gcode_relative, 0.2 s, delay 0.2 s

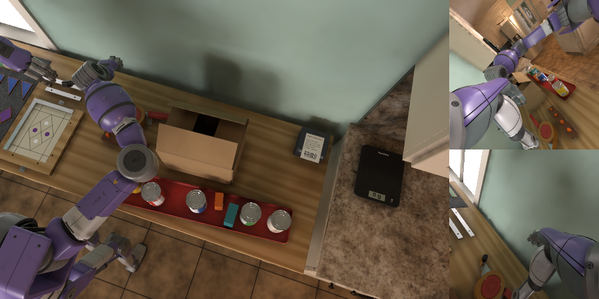R 602 -56 303, 0 0 -100, 94 34 0, 96, tips 15 -26 115, 21 119 116, 4 119 117, -12 120 113. L 488 88 432, 14 -14 -98, 14 98 -12, 79, tips 15 2 124, 21 -90 125, 4 -95 125, -13 -94 121. Base. Camera 177 -616 1219, 32 10 -94, 32 -95 1

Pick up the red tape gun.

T1 G91 G1 X0.2 Y0.3 Z-36.2
T1 M100 (thumb) 0.0 -3.3 -2.0
T1 M100 (index) 0.0 0.8 0.7
T1 M100 (middle) 0.0 -1.3 0.9
T2 G91 G1 X0.0 Y0.0 Z0.0 A0.0 B0.0 C0.0 S61.0
T2 M100 (thumb) 0.0 -2.2 0.0
T2 M100 (index) 0.0 -1.4 0.0
T2 M100 (middle) 0.0 4.6 0.0
